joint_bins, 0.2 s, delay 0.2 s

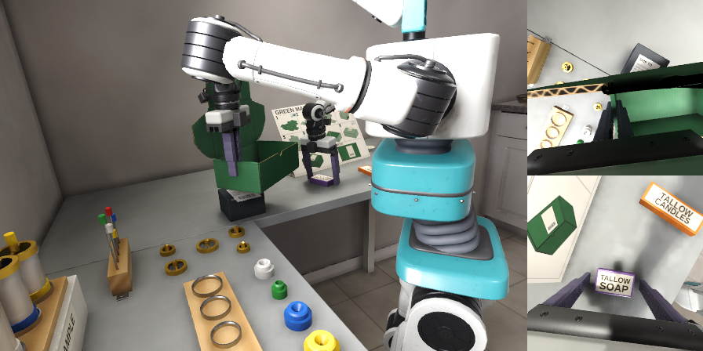R joints 102 61 -123 114 -97 75 -17, 383 -337 20, -6 -15 -99, -94 35 0, 114. L joints 110 23 -105 88 -71 84 -121, 485 89 182, 0 0 -100, -5 -100 0, 8. Torso joints 398. Base. Camera 16 780 441, 46 -83 -32, -88 -46 -9

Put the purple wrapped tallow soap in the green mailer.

128 127 128 128 128 128 129 164 128 128 128 128 128 128 128 0 128 128 128 128
